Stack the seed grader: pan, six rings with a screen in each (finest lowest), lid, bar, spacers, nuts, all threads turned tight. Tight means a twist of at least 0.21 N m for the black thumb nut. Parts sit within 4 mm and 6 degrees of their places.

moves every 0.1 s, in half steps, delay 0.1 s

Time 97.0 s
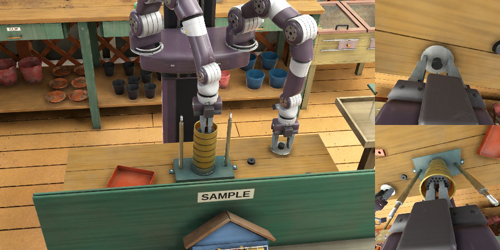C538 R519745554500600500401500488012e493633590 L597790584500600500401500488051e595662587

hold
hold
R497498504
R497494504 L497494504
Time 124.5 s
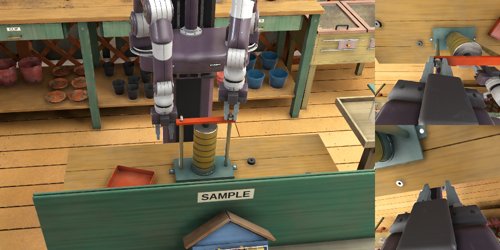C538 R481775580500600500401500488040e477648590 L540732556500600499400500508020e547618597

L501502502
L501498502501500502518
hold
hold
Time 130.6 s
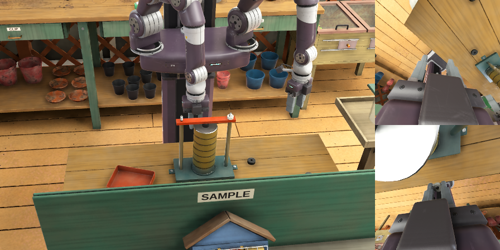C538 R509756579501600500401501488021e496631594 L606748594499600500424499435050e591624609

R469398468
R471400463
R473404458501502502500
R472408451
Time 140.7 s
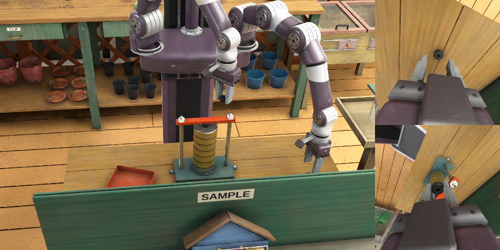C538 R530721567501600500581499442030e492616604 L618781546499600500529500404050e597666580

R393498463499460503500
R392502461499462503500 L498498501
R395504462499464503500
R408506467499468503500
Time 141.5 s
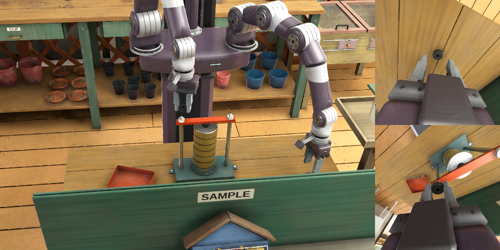C538 R498723554500600500598500478030e478615598 L618781545499600500529500404050e597666580

R496498502
hold
hold
hold
R497502493 L496516500
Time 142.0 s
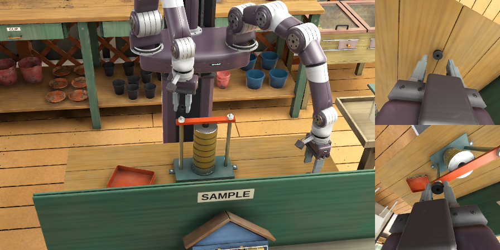C538 R498723554500600500597500478030e478615598 L618781545499600500529500404050e597666580

R494506487 L492534497
R496512487 L495546498
R496516491 L497546499
R496518495 L498538501
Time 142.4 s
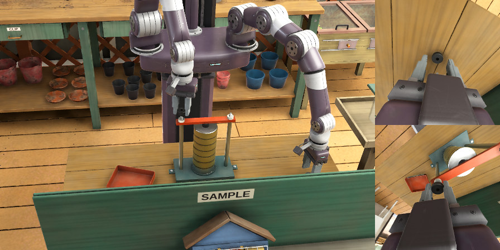C538 R498726551500600500597500478030e479617595 L617789545499600500529500404050e597674579

R498516501 L496526502
R499514503 L497512504
R499516503
hold
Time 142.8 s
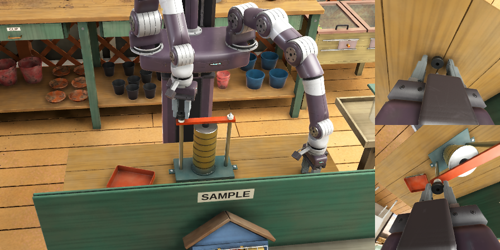C538 R498727551500600500597500478030e479618594 L617793545500600500529500404050e597677578

L498502501
hold
hold
R497506504
R497496504
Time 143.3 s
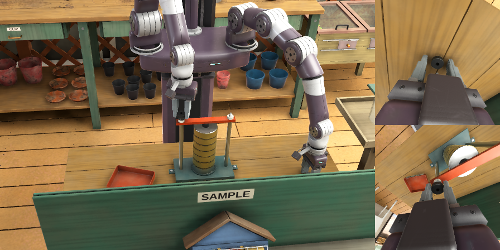C538 R498727551500600500598500478030e479618594 L617793545500600500529500404050e597678578

R499482507
R501472511
R502476517
R502488519
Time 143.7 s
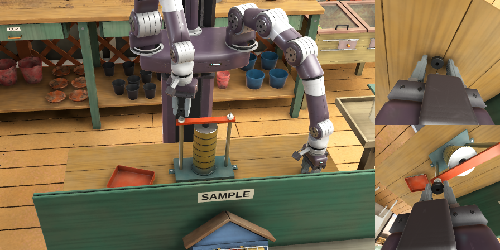C538 R498724552500600500597500478030e478615597 L617793545500600500529500404050e597677578

R502494514
hold
hold
hold
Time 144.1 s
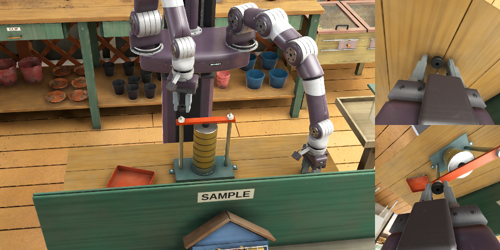C538 R498723554500600500598500478030e478615599 L617793545500600500529500404051e597677578

R497502493
R494508487
R495514485
R496518491
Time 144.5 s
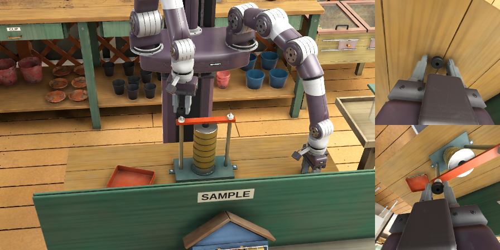C538 R498724552500600500597500478030e478616596 L617793545500600500529500404051e597677578

R497518495
R497516499
R498514501
R499516503
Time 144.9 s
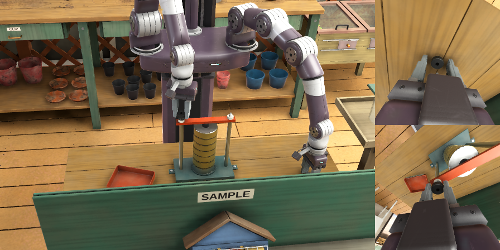C538 R498727551500600500598500478030e479618594 L617793545500600500529500404050e597677578

hold
hold
R499506503
R497496504
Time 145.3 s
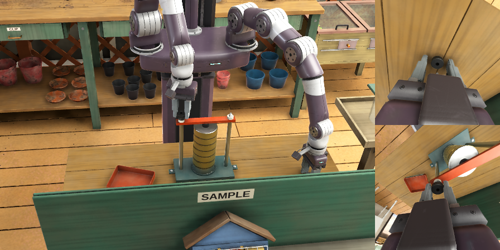C538 R498727551500600500597500478030e479618594 L617793545500600500529500404050e597678578

R499484507
R501472511
R502476517
R502486519
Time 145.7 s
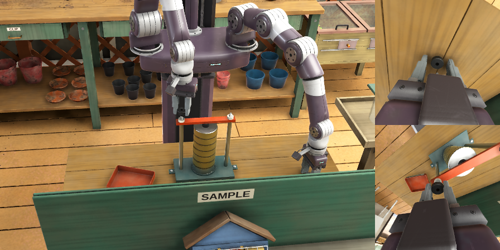C538 R498723553500600500597500478030e478615597 L617793545500600500529500404050e597677578

R502496514
R501498506
hold
hold
R497502493
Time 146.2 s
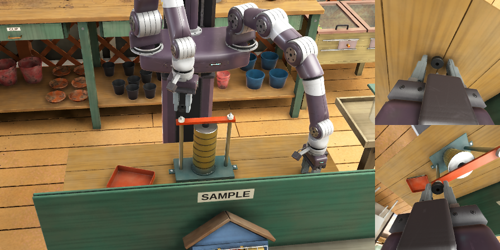C538 R498723554500600500597500478030e478615598 L617793545500600500529500404051e597677578

R494506487
R495512485
R495518489
R497518495
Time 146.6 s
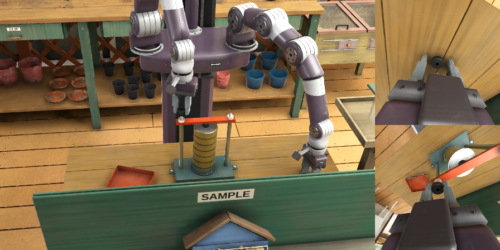C538 R498725552500600500597500478030e479617595 L617793545500600500529500404051e597677578

R497516499
R499514503
R499514503
R499516503
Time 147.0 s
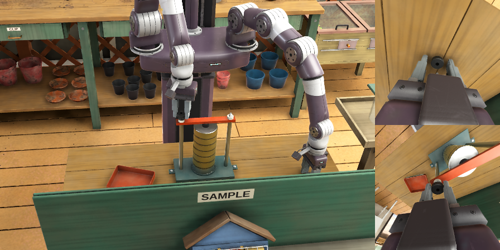C538 R498727551500600500597500478030e479618594 L617793545500600500529500404050e597678578

hold
hold
R499506503
R497496504
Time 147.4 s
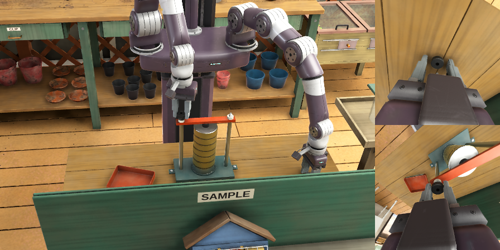C538 R498727551500600500597500478030e479618594 L617793545500600500529500404050e597678578

R499482507
R501470511
R502476517
R502488519
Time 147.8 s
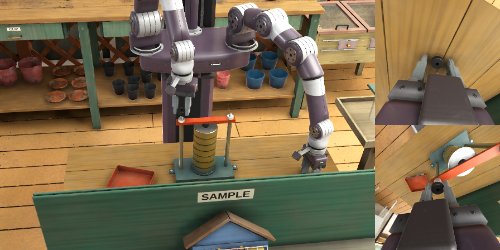C538 R498723553500600500597500478030e478615597 L617793545500600500529500404050e597677578

R502496514
hold
hold
hold
R497502493
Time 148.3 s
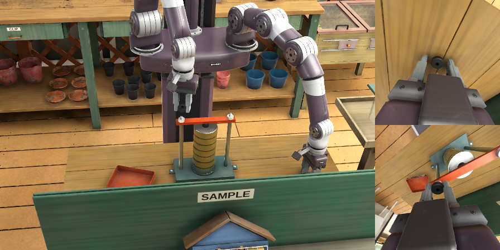C538 R498723554500600500597500478030e478615598 L617793545500600500529500404051e597677578

R493506486
R493512486
R497518493
R499518498
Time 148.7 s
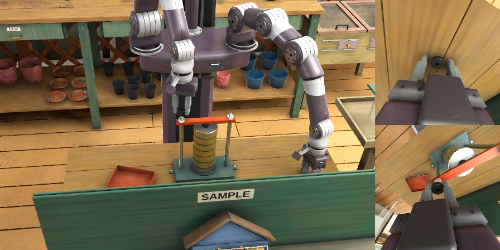C538 R498725552500600500597500478030e479617595 L617793545500600500529500404051e597677578

R498516501
R498514501
R498514501
hold
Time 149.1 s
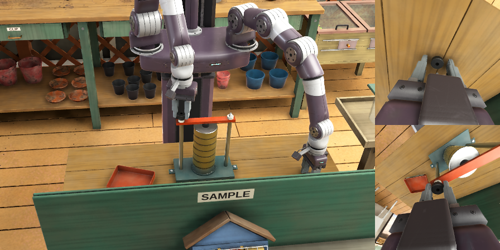C538 R498729551500600500597500478030e479618594 L617793545500600500529500404050e597677578

R498502501
hold
hold
L499502503500500500471
hold
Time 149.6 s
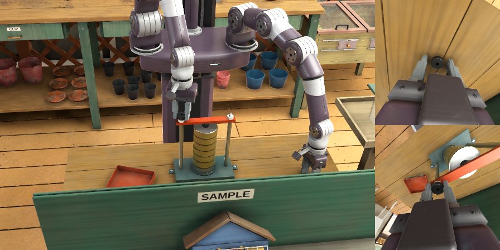C538 R498729551500600500597500478030e479618593 L617793545500600500529501404039e597678578

hold
hold
L498492501
L498478501
L494450501497498499490
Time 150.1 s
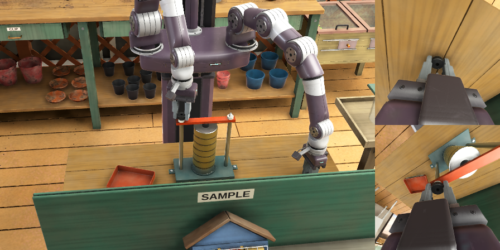C538 R498729551500600500597500478030e479618594 L617792545499600500529500404029e597676578

L485424505500494500500
L467410509500490500500
L448410512501484502500
L434414514501478502500
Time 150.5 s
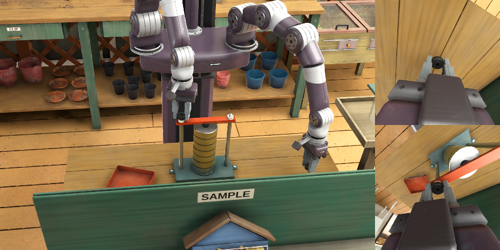C538 R498729551500600500597500478030e479618593 L613777546500600499534499406029e592658580

L426418516503476501500
L422422518503476501500
L420424519501474502500
L421426516501474502500
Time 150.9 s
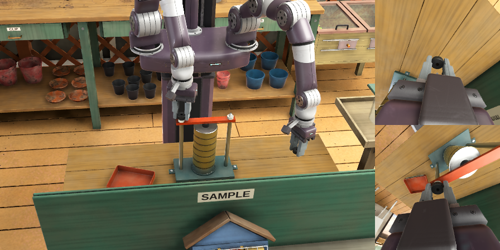C538 R498729551500600500597500478030e479618593 L598760549500600499550499413029e581641583

L419426517501474502500
L420426519501474502500
L420426519502474504500
L419426517502474504500
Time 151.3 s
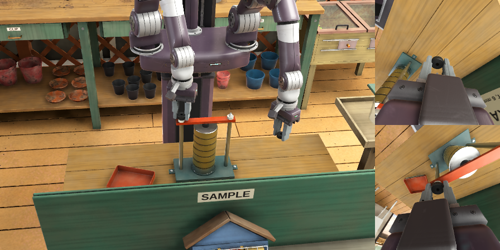C538 R498729551500600500597500478030e479618593 L582745552500600499565499424029e570627590

L417426518503474501500
L417428518503472501500
L415430517501472502500
L410438517501472502500
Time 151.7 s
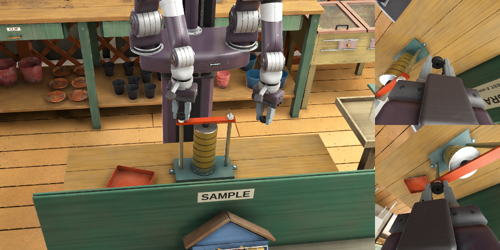C538 R498729551500600500597500478030e479618593 L565730555500600499579499438029e559617600

L404452517501472502500
L407470514501472502500
L421486511501476502500
L445496506501484502500
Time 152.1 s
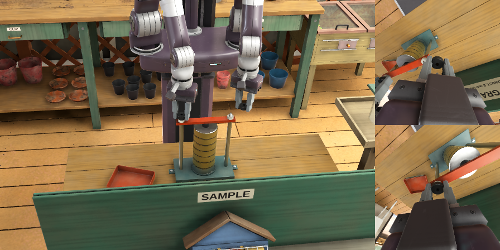C538 R498729551500600500597500478030e479619593 L546722558501600499589499455029e551613605

L470500503501492502500
L487500502
hold
hold
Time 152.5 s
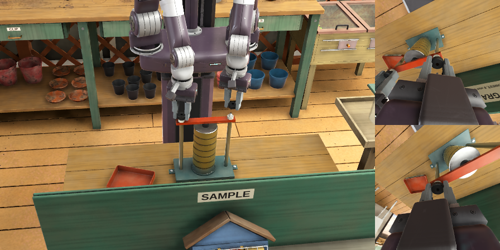C538 R498729551500600500597500478030e479618593 L541722558500600500591500460029e549613605

hold
L497504493
L494508487
L492514488
L495518494
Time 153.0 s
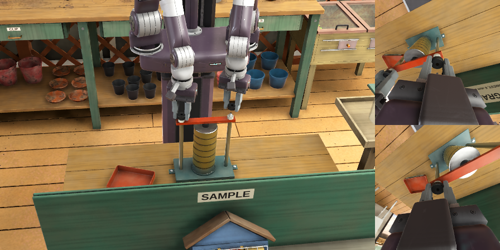C538 R498729551500600500597500478030e479618593 L540723557500600500591500460029e548615602

L496520497
L499518498
L500514500
L499512503
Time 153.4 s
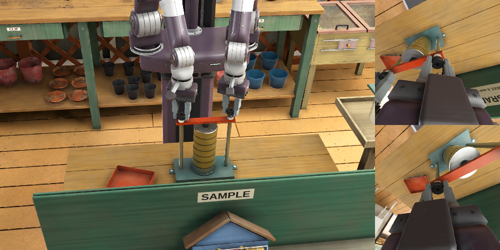C538 R498729551500600500597500478030e479618593 L540727556500600500591500459029e548617600

L499508503
hold
hold
R498502501500546500500 L499504503500546500500
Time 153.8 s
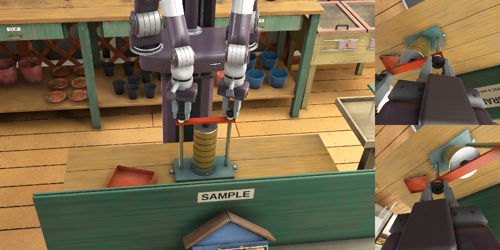C538 R498729551500600500597500478030e479619593 L540728556500600500591500459029e548617599

R498502501499592498500 L499504503500592500500
R498502501499612498500 L501502502499612498500
R498502501499616498500 L501502502499616498500
R498502501499616498500 L501502502499616498500
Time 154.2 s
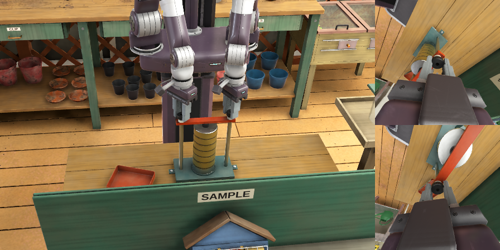C538 R498729551500600500557500418030e479619593 L539729556499600500541500409029e548617599

R498502501499616498500 L500502500499616498500
R498502501499616498500 L500502500499616498500
R498502501500616500500 L502502499499616498500
R498502501500616500500 L502502499496616497500
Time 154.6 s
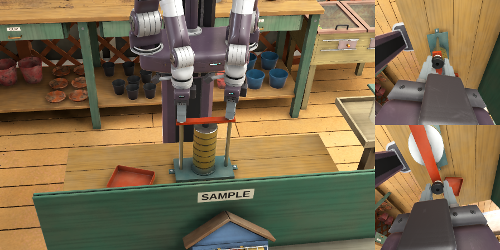C538 R498729551500600500478500403030e479619593 L539729556499600501459500409029e548617599

R496502502499616498500 L501502497496616497500
R496502502499616498500 L501502497497616499500
R496502502500616500500 L501502497497614499500
R496502502502616499500 L499500498497616499500
